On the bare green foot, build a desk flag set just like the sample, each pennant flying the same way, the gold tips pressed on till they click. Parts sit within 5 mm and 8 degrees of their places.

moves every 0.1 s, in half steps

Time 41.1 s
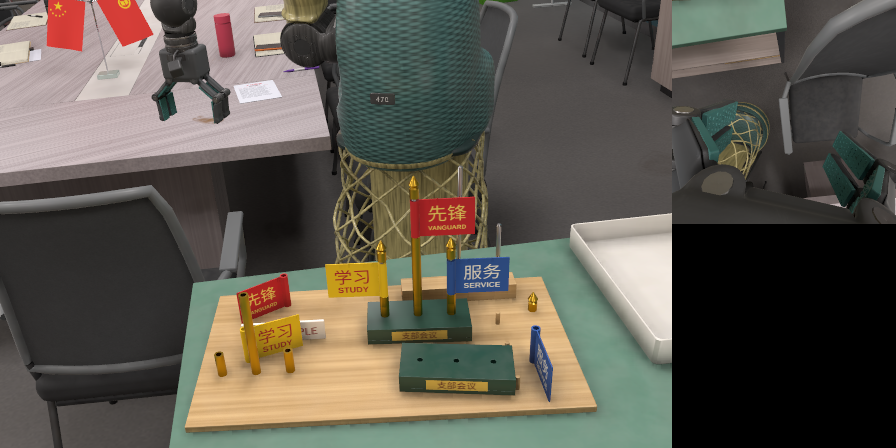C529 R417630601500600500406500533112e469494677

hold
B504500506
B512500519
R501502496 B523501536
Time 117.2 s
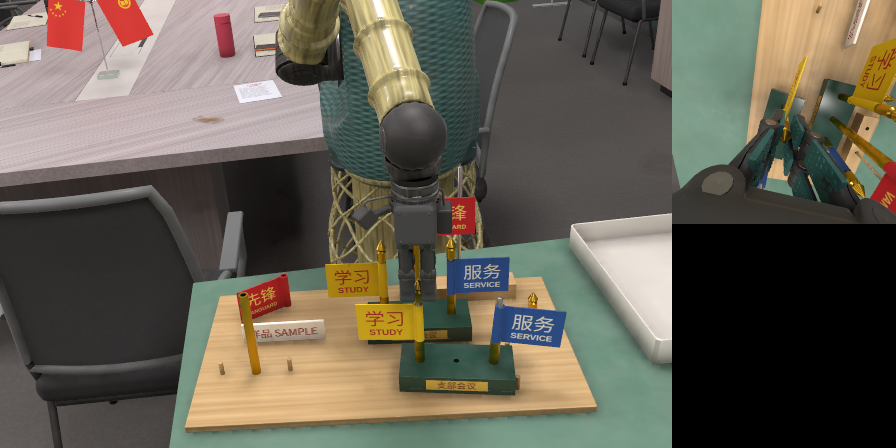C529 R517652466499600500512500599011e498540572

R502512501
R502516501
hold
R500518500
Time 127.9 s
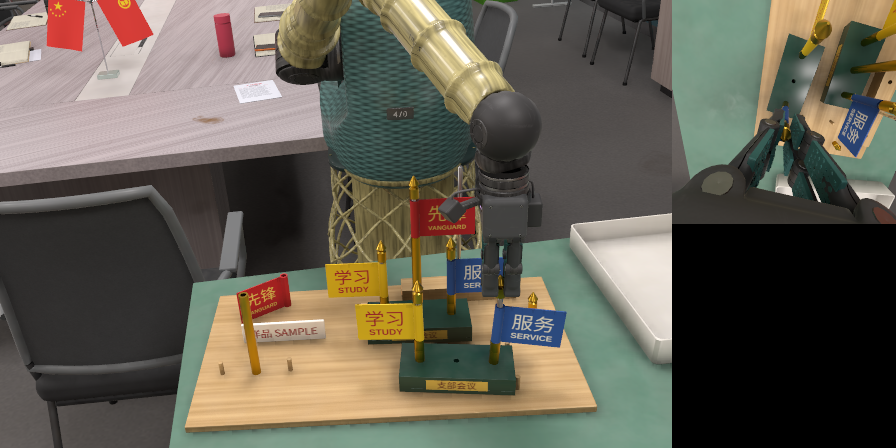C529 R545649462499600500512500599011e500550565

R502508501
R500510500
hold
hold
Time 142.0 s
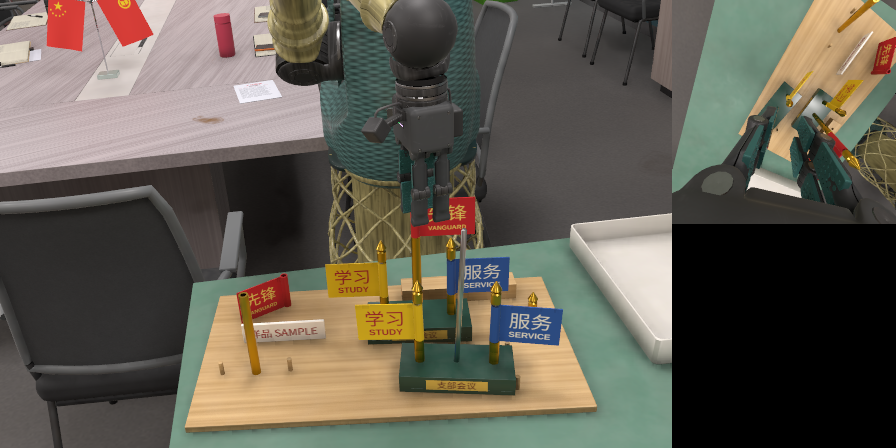C529 R517618465499600500475500597030e475533574

R397520514e431484514
R400526513500498500500e433488513
R399528512502496501500e434492511
R397530511502496501500e435498510
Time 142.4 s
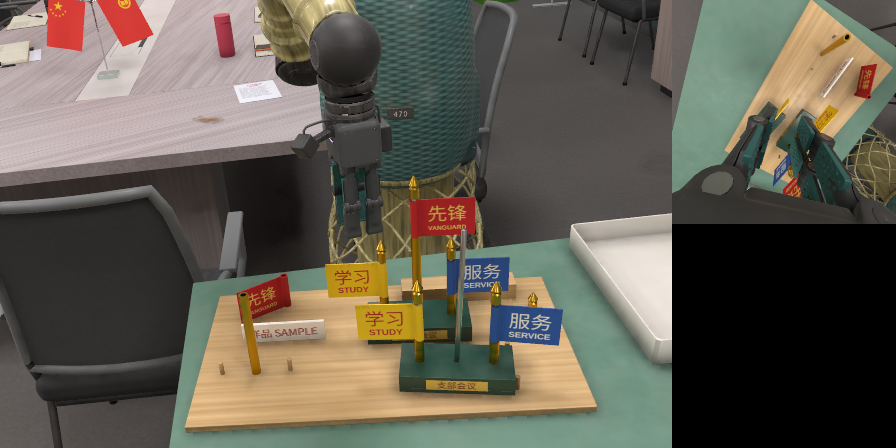C529 R495623468499600500474500597030e460530577

R400530511500494500500e436500513
R399530512500494500500e436502513
R399528512500494500500e434504511
R399528512502494501500e436506513
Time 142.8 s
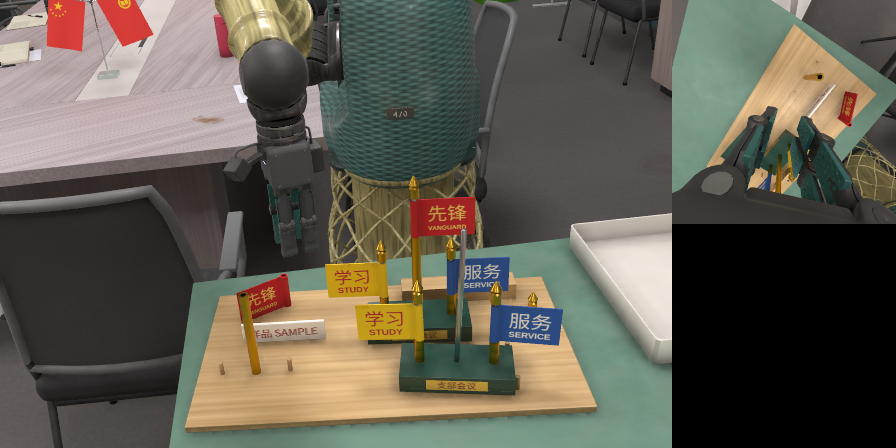C529 R472630471500600500470500595030e445531580

R402534512502494501500e438510510
R407544512e442514508
R425550509499496502500e453518502
R449554506
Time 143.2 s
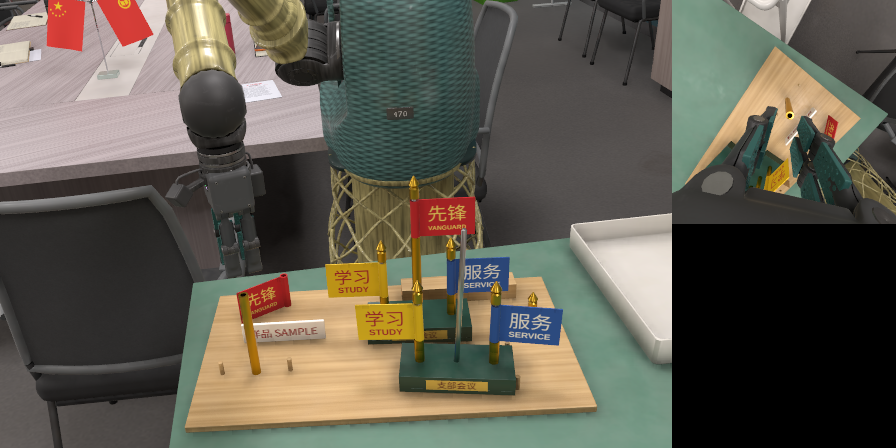C529 R452640473500600501466499594030e432534582

R473546503
R490534502
R499520502
R502510501
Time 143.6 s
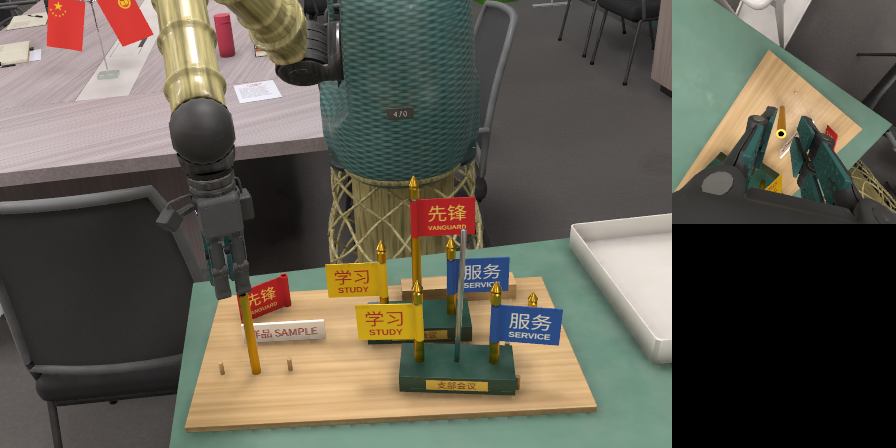C529 R448648474499600500466499594030e430537580

R502506501
hold
hold
hold
R501506498
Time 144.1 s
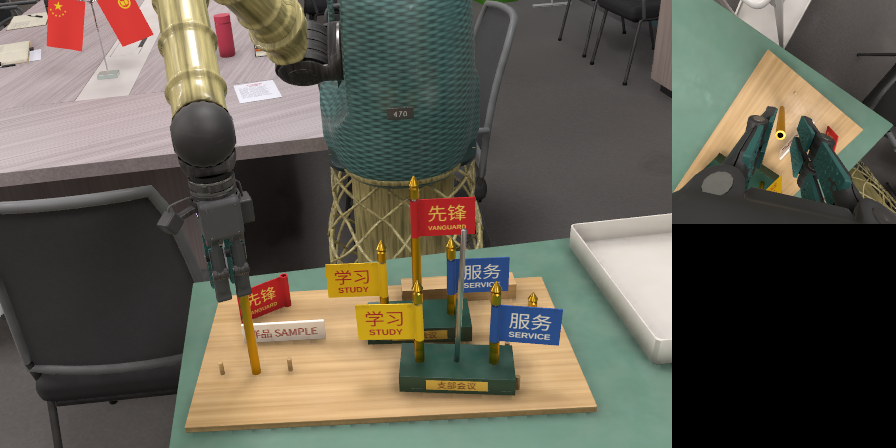C529 R448649474499600500466499594030e431537580

R501514498
R500522500
R502526501
R502524501
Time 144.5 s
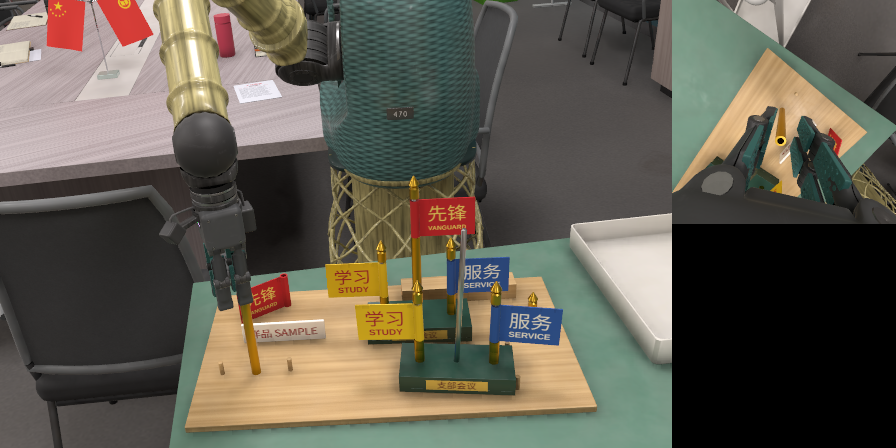C529 R448653474499600500466499594030e431538578

R500518500
R500512500
hold
hold
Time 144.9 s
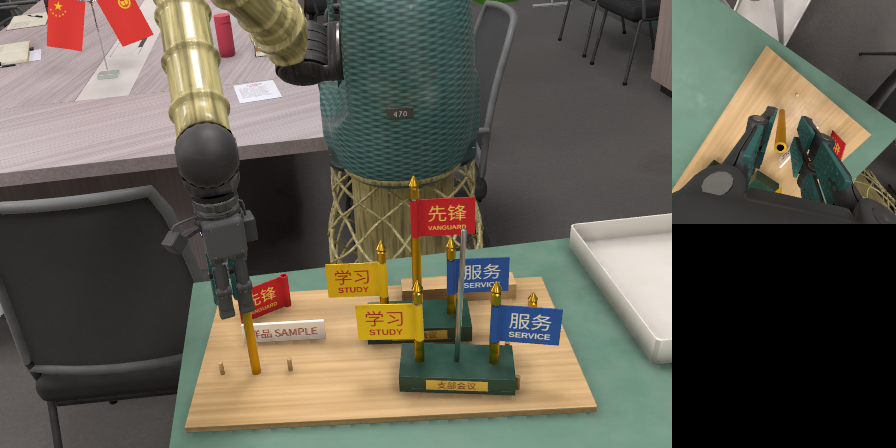C529 R448656474499600500466499594030e431540577

hold
R502500501500500500470
hold
hold
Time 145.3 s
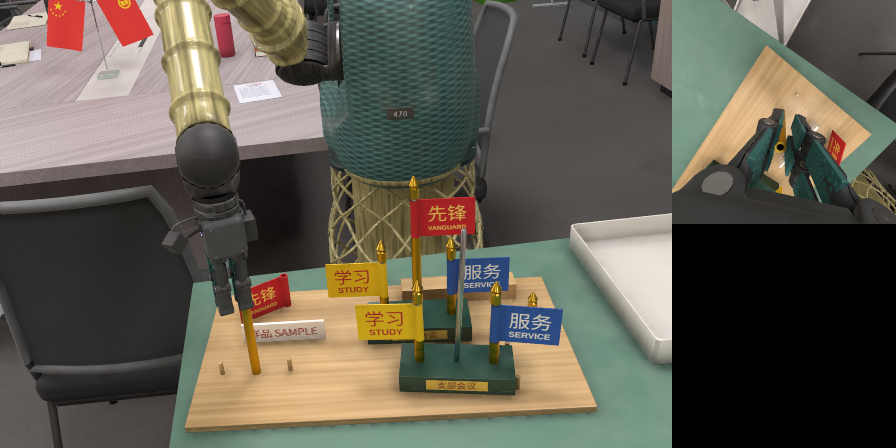C529 R448656474499600500466499594013e431539577

hold
R500492500
R500478500e492496506
R500464500
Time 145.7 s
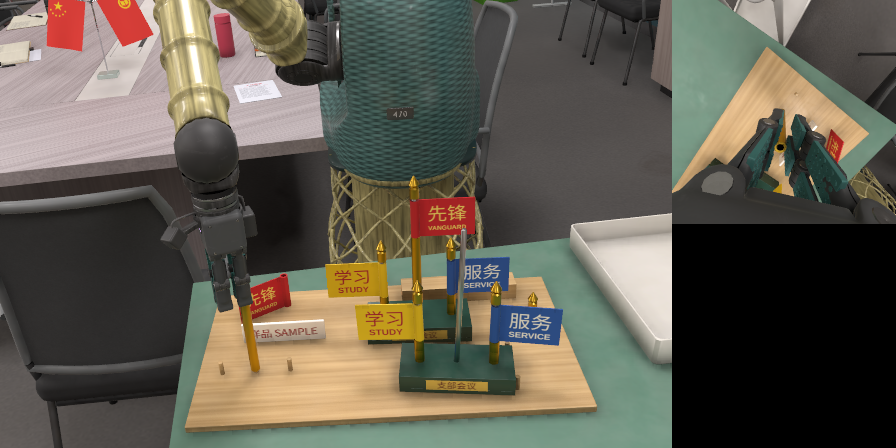C529 R448653474499600500466499594013e430539578

R502454501
R508440499500496500500
R517424496500492500500
R531414495500488500500e512478516
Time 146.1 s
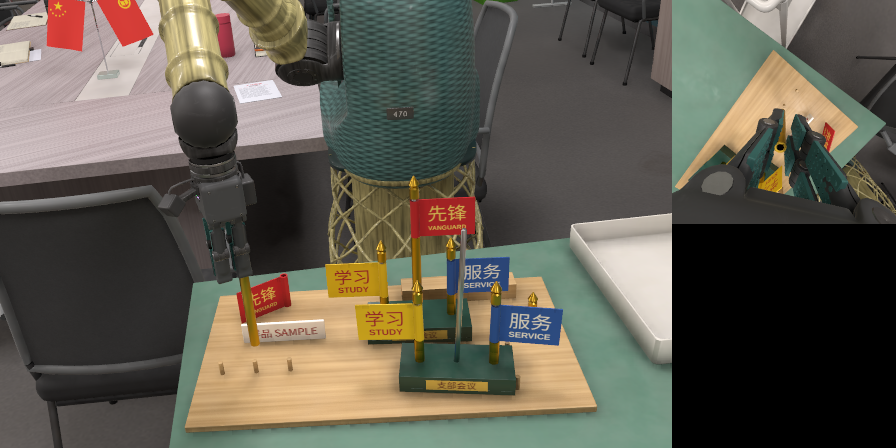C529 R451639473499600500462500592013e431534582

R552412492500484500500e520480510
R572418488500480500500e533484502
R583426485500478500500e539488495
R587434486500474500500e542494492
